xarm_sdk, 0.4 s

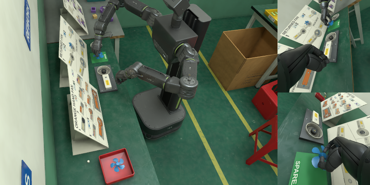R 491 -230 55, 0 0 -100, 65 76 0, 6, tips 14 25 90, 15 51 92, 5 37 56, -8 33 51, -18 33 46. L 463 119 124, 0 0 -100, -50 87 0, 0, tips 12 -41 100, 21 -39 103, 3 -42 105, -10 -42 102, -24 -44 92. Base. Camera 872 951 1169, -35 -53 -77, -89 44 9
right.set_servo_cartesian([491.2, -230.4, 55.2, 179.9, 0.2, 139.8])
right.set_gripper_position(66)
right.move_thumb(14.5, 25.0, 90.3)
right.move_index(14.9, 51.1, 91.9)
right.move_middle(5.3, 36.6, 56.3)
right.move_ring(-8.2, 33.4, 50.8)
right.move_little(-17.8, 33.2, 45.8)
left.set_servo_cartesian([462.7, 119.2, 123.8, 179.8, 0.0, -150.2])
left.set_gripper_position(0)
left.move_thumb(11.6, -40.5, 100.2)
left.move_index(20.8, -39.1, 103.1)
left.move_middle(3.1, -42.1, 105.5)
left.move_ring(-10.4, -42.3, 102.3)
left.move_little(-23.5, -44.0, 92.0)
base.move(0.0, 0.0, 0.0)

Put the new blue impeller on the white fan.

right.set_servo_cartesian([501.7, -125.0, 63.4, 180.2, 0.1, 143.9])
right.set_gripper_position(0)
right.move_thumb(15.5, 28.5, 88.8)
right.move_index(15.8, 46.6, 89.7)
right.move_middle(5.3, 37.5, 54.6)
right.move_ring(-8.2, 33.9, 50.0)
right.move_little(-17.8, 34.2, 44.4)
left.set_servo_cartesian([463.2, 119.8, 123.4, 179.8, -0.1, -150.2])
left.move_thumb(7.2, -34.5, 102.1)
left.move_index(21.4, -39.6, 103.5)
left.move_middle(3.1, -41.3, 104.7)
left.move_ring(-10.4, -43.2, 102.3)
left.move_little(-23.4, -43.9, 92.0)
base.move(-0.1, -0.2, 0.0)
